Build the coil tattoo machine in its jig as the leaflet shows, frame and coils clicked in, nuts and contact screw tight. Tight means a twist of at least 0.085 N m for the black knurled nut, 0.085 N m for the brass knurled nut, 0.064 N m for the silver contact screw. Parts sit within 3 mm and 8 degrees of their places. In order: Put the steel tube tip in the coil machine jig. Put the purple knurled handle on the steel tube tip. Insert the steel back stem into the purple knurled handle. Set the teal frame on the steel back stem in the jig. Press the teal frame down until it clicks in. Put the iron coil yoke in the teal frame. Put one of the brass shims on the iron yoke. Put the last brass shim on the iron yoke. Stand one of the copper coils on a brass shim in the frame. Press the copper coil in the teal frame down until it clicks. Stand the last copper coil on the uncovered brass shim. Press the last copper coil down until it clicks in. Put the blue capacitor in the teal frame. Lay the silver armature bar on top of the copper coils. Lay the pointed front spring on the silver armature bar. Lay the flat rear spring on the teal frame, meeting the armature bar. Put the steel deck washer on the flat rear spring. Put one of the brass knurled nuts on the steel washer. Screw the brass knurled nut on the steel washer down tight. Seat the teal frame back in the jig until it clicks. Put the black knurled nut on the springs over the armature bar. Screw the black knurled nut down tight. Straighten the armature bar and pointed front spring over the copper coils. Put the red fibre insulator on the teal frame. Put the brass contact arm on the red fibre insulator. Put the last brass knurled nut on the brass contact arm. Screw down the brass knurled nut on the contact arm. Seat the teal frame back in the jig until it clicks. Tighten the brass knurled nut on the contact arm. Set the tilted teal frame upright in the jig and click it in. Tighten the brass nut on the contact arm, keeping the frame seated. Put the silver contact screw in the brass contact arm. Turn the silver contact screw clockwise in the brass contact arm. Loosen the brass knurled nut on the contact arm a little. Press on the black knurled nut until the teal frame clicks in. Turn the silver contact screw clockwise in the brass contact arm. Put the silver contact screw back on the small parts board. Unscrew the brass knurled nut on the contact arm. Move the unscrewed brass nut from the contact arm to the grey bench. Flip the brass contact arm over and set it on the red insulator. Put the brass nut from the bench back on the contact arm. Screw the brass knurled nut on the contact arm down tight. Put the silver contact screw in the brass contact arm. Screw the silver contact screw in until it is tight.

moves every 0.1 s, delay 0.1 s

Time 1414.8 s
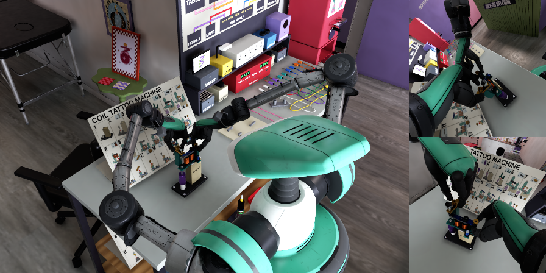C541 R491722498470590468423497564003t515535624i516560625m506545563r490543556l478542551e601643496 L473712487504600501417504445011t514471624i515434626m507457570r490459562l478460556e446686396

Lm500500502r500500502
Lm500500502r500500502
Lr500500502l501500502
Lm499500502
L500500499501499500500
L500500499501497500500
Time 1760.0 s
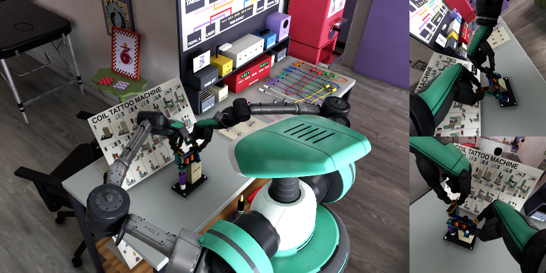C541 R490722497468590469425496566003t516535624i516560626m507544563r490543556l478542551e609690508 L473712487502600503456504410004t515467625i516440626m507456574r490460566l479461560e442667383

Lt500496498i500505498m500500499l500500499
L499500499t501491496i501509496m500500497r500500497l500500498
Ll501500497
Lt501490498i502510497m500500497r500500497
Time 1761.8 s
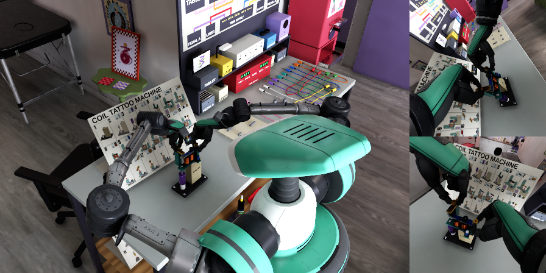C541 R490722497468590469425496566003t516535624i516560626m507544563r490543556l478542551e609690508 L473712487502600503456504410000t516463624i516442626m507455564r490457557l478459552e442667383

Li510543472
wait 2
L500499500500506500500
L500499500500511500500
L500499500500510500500
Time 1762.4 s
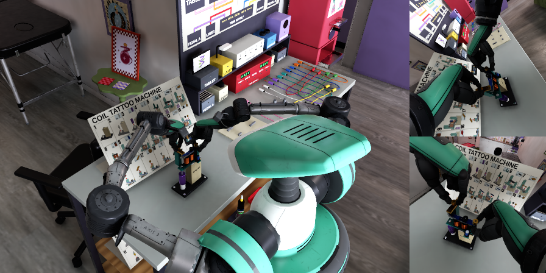C541 R490722497468590469425496566003t516535624i516560626m507544563r490543556l478542551e609690508 L473712487502600503454504411000t516463624i516442626m507455563r489457556l478459551e442667383

hold
L501499499
Lt503460477r500499500
hold
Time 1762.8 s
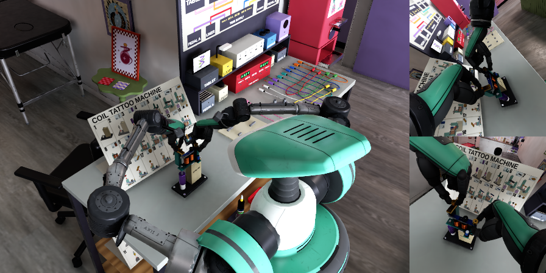C541 R490722497468590469425496566003t516534624i516560626m507544563r490543556l478542551e609690508 L473712487503600503446504416000t518463624i516442626m507455563r489457556l478459551e442670384

L501499499500503500500
L501499500500509500500
L501499500500511500500
hold
hold
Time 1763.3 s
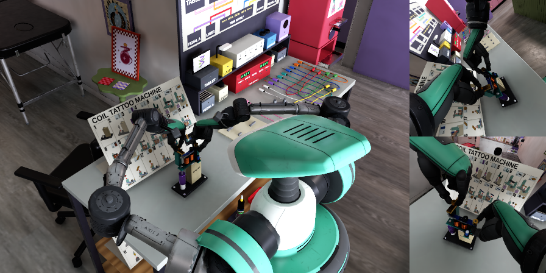C541 R490722497469590469425496566003t516534624i516560626m507544563r490543556l478542551e609690508 L473712487503600503439504421000t518463624i516442626m507455563r490457556l478459551e443671386

hold
L499499500500506500500t502460477
L499499500500511500500
L499499501500510500500
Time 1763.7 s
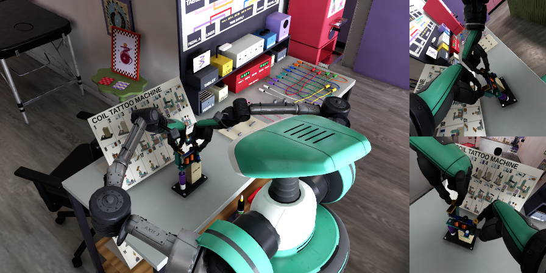C541 R490722497468590469425496566003t516535624i516560626m507544563r490543556l478542551e609690508 L474712486503600502434504425000t517463624i516442625m507455563r490457556l478459551e443673388

L499499501
hold
hold
L499499501500506500500
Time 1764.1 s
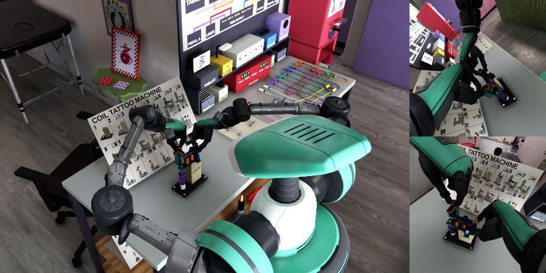C541 R490722497468590469425496566003t516534624i516560626m507544563r490543556l478542551e609690508 L473712487504600502429504430000t518463624i516442625m507455563r490457556l478459551e443674389

L499499501500511500500t501461477i510543471e504502508
L499499501500509500500
hold
hold
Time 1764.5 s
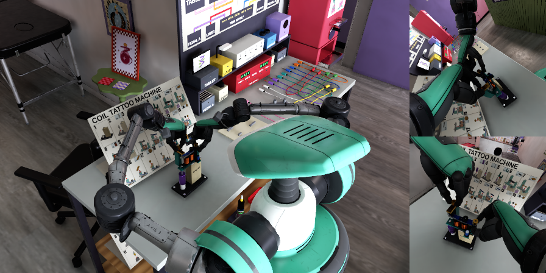C541 R490722497468590469425496566003t516535624i516560626m507544563r490543556l478542551e609691508 L473712487504600502422504437000t519463624i516442625m507455563r490457556l478459551e444674391

Lt499461478
hold
L499499501500504500500
L498499501500509500500
L498499501500510500500t498461477
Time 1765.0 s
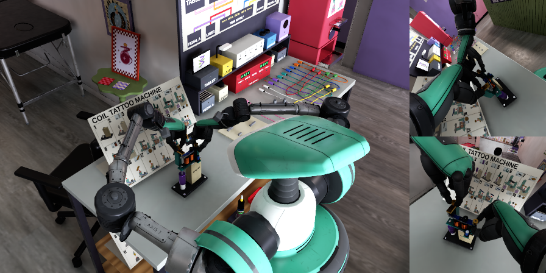C541 R490722497468590469425496566003t516535624i516560626m507544563r490543556l478542551e609691508 L473712487504600502421504439000t519463624i516442625m507455563r490457556l478459551e445675392

hold
hold
L499499501500501500500
Lt497461478i509544470
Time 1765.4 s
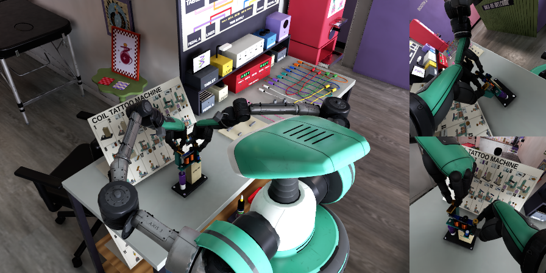C541 R490722497468590469425496566003t516535624i516560626m507544563r490543556l478542551e609691508 L473712487504600501416504446000t519463624i516442625m507455563r490457556l478459551e446676394

hold
L500500500
hold
hold
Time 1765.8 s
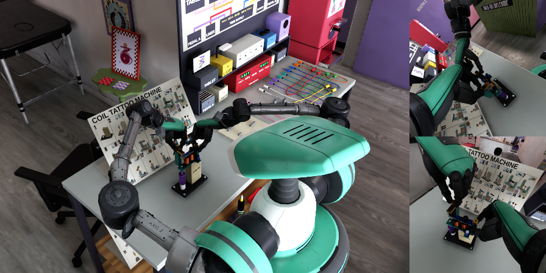C541 R490722497468590469425496566003t516535624i516560626m507544563r490543556l478542551e609691508 L473712487505600501415504447000t518463624i516442625m507455563r490457556l478459551e446676394

hold
Lt500466483i507539476
Lt499485494i503518493
Lt501500500i500499500
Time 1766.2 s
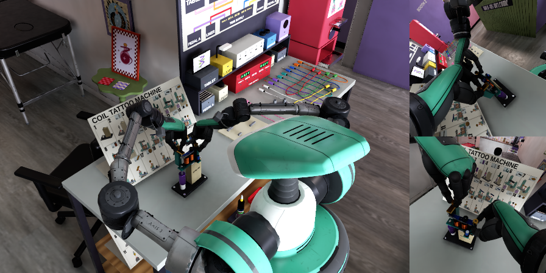C541 R490722497468590469425496566003t516535624i516560626m507544563r490543556l478542551e609691508 L474712486505600501415504447000t516463624i517442625m507455563r490457556l478459551e446676394

Lt500500499i499498500
Lt500500499i499498500
Lt499501500i499498500
Lt499504500i499496500m500500501
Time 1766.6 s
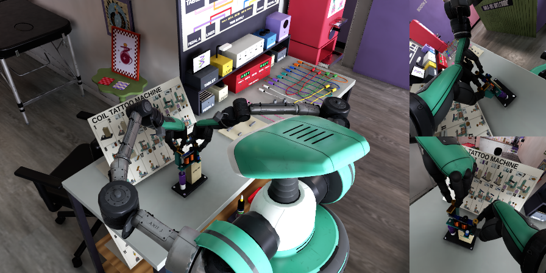C541 R490722497468590469425496566003t516535624i516560626m507544563r490543556l478542551e609691508 L473712487504600501415504447004t517466624i516440626m507455563r490457556l478459551e446676394

Lt498507500i499493499m500499504r500500503l501501504
Li499496500m500500505r500502506l501501503
Lt499503500m499501508r501504505l501501506
Lr500502505l501501504
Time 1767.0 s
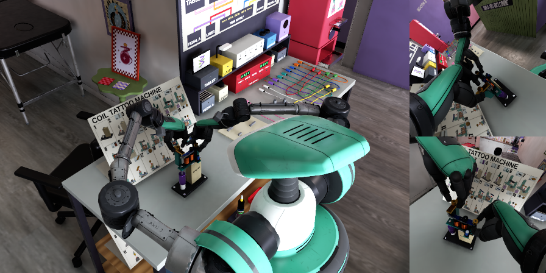C541 R490722497468590469425496566003t516534624i516560626m507544563r490543556l478542551e609691508 L473712487504600501415504447013t516473624i515434625m507455567r490458560l478460554e446676394

Lm500500502r500501504l501501504
Lm500500502l500500502
Lm500500502r500500502l500500501
hold
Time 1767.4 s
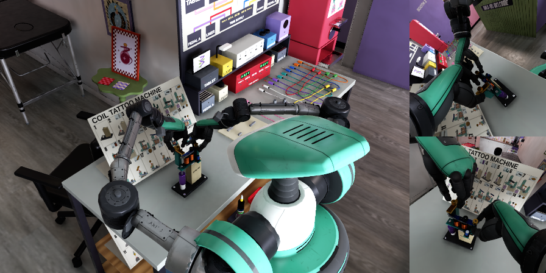C541 R490722497468590469425496566003t516534624i516560626m507544563r490543556l478542551e609691508 L473712487504600501415504447013t515473624i515434626m506456572r490460565l479461559e446676394

Lm500500502
L499499499500499500500
L499499500500498500500
L499499500500496500500
L499499500500496501500
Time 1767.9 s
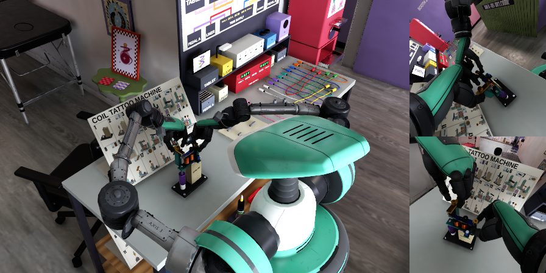C541 R490722497468590469425496566003t516534624i516560626m507544563r490543556l478542551e609691508 L473712487504600501416504445013t515473624i515434626m506456574r490460566l478461559e446676394

L499499500500496501500
L500499500501496500500
L500500499501495500500
L500500499500495500500
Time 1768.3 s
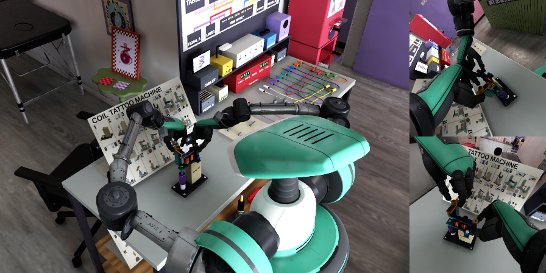C541 R490722497468590469425496566003t516534624i516560626m507544563r490543556l478542551e609691508 L473712487504600502420504440013t515473624i515434626m506456574r490460566l478461559e445675392

L500499499500496500500
L500499500500496500500
L500500500500496500500
L500500499500496500500
